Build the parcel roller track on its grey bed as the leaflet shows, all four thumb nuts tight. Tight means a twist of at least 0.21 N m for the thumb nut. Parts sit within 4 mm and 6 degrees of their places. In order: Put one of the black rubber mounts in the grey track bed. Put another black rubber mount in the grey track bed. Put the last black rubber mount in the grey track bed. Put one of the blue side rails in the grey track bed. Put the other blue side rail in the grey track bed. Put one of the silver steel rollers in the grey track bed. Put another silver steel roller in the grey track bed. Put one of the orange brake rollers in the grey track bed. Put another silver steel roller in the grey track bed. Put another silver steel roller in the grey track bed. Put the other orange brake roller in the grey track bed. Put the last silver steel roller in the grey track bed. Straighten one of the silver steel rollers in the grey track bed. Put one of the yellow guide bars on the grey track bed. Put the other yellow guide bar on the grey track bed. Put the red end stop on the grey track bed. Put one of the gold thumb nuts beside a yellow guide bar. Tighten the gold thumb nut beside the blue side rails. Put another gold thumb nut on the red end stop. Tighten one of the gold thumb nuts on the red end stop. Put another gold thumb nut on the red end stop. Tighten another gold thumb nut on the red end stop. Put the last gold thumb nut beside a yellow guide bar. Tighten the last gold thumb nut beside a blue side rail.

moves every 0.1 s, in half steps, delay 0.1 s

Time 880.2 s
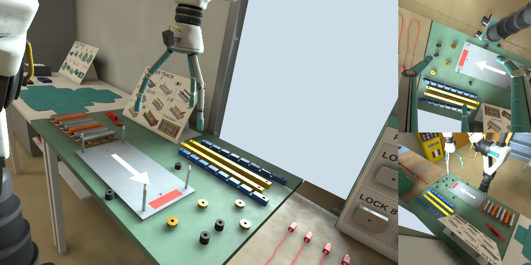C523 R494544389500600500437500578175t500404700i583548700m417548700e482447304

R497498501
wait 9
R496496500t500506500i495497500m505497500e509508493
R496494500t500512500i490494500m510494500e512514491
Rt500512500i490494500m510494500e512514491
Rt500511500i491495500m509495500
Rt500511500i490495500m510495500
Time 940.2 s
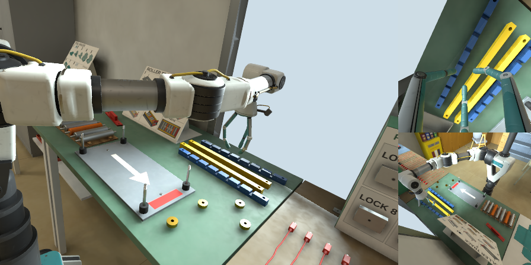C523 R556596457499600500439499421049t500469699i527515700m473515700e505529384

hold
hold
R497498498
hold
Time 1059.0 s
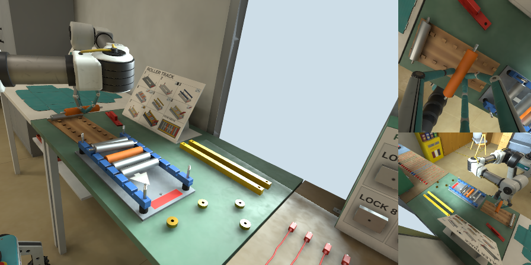C523 R399585469500600501578500438016t500467699i504503698m496503699e452528395

R598488414498502499500
R601492414
R601494414498502499500
R601494414
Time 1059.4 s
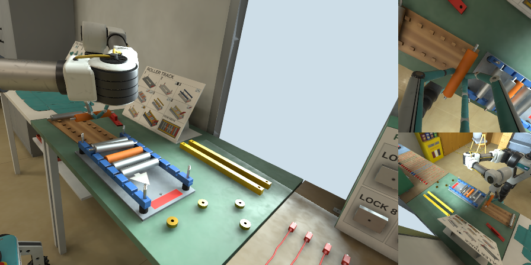C523 R417584453500600501578500437016t500467699i504503698m496503699e458529373

R601496414
R601498414498502499500e505506372
R601498414e497500377
R601500414498502499500
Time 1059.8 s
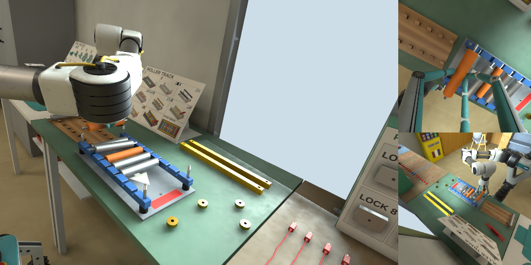C523 R436584437500600501577500436016t500467699i504503698m496503699e458530351

R601502414500502500500
R601504414
R601506414498502499500
R598508414498502499500
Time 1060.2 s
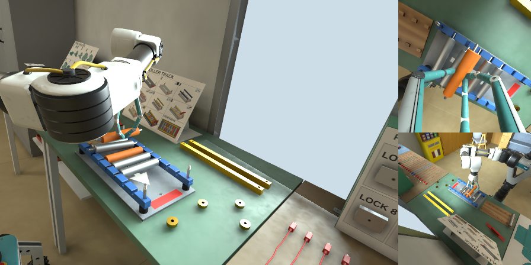C523 R454585421500600501576501435016t500467699i504503698m496503699e455531332

R598512414
R596516418
R589522423499502497500
R572526438
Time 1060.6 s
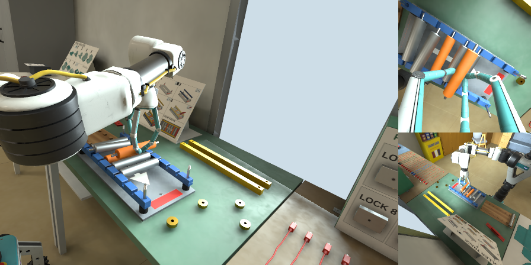C523 R472588405499600500576501435016t500467699i504503698m496503699e450533320

R550528455
R529522475
hold
R501502498
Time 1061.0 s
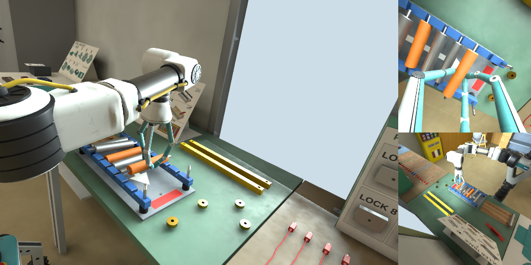C523 R481593398500600500575500434016t500467699i504503698m496503699e448534316

hold
hold
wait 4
R497500501499502502500
R497504501498502503500
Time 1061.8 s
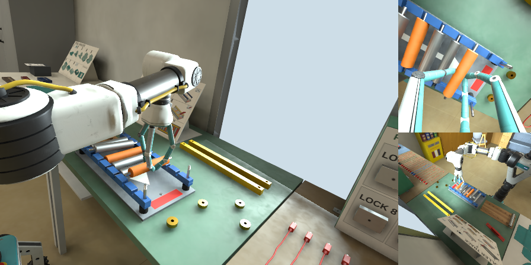C523 R481593397500600500575500434016t500467699i504503698m496503699e449534316

R497512501
R497516501
R496520500e497500493
R496520500
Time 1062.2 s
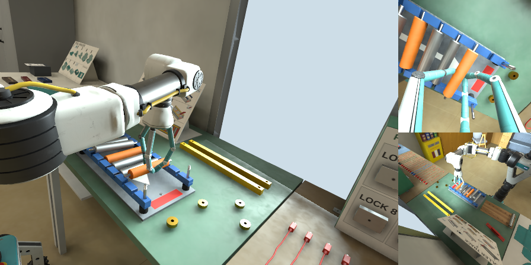C523 R481596398499600499575500433016t500467699i504503698m496503699e449535316

R496518500
R497516501
R497514501
R497508501
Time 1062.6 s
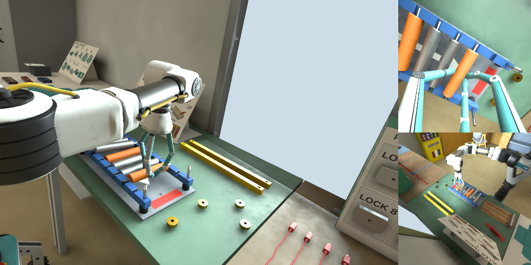C523 R481600397499600499575500433016t500467699i504503698m496503699e449535316

R497502501
hold
hold
hold
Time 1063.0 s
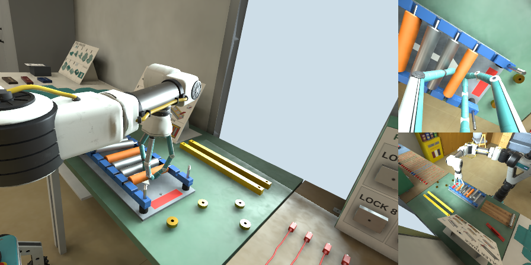C523 R481601398499600499575500433016t500467699i504503698m496503699e449535316

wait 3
R495498501t500508499i490494496m510494496
Rt500499500i500500501m500500501
R495496501i501500500m499500500
R493494503t500498500i501500499m499500499
R493492503t500498500i501500499m498500499
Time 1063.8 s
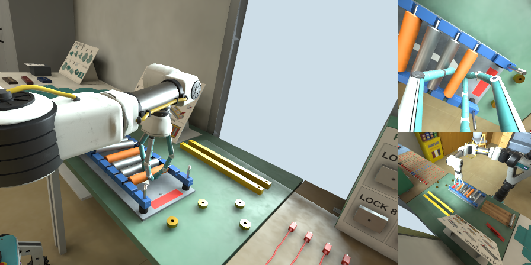C523 R481601398499600499575500433021t500465699i506505699m495505699e449535316

R493490503t500497500i502500500
R493488503t500493500i513505500m488505500
R493486503i521509500m480508500
R495482504t500498501i524511500m475511500
